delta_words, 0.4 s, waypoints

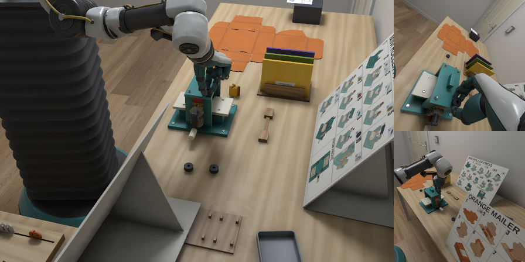R 21 583 937, 0 100 0, 51 0 86, 17, tips 15 29 124, 24 62 126, 6 61 125, -10 42 56, -22 42 51. Base. Camera 720, -1 61 79, 100 1 0

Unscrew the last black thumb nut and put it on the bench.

R left 2 up 2 near 1 cw 35 open 14t500495500i500509499m500510500r500498505l501498503 B500500500
